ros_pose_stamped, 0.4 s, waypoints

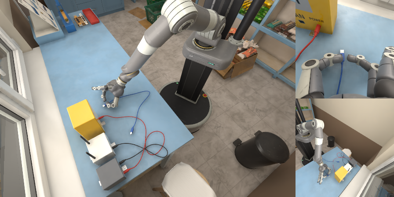R 630 -373 776, 62 -35 -70, -36 -92 14, 10, tips 0 -17 156, 30 119 162, 0 16 160, -30 122 160. Camera 896 117 1561, -46 -29 -84, -53 85 0
pose: {position: {x: 0.6299, y: -0.3726, z: 0.7761}, orientation: {x: 0.911, y: -0.144, z: 0.362, w: 0.134}}
gripper: {position: 0.0097}
thumb: {thumb_x: 0.0000, thumb_y: -0.0169, thumb_z: 0.1563}
index: {index_x: 0.0303, index_y: 0.1193, index_z: 0.1617}
middle: {middle_x: 0.0000, middle_y: 0.0161, middle_z: 0.1602}
ring: {ring_x: -0.0303, ring_y: 0.1216, ring_z: 0.1598}

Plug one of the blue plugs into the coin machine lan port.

pose: {position: {x: 0.6308, y: -0.3696, z: 0.7740}, orientation: {x: 0.911, y: -0.140, z: 0.360, w: 0.142}}
gripper: {position: 0.0002}
thumb: {thumb_x: 0.0000, thumb_y: -0.0107, thumb_z: 0.1579}
index: {index_x: 0.0303, index_y: 0.1239, index_z: 0.1569}
middle: {middle_x: 0.0000, middle_y: 0.0074, middle_z: 0.1600}
ring: {ring_x: -0.0303, ring_y: 0.1248, ring_z: 0.1565}
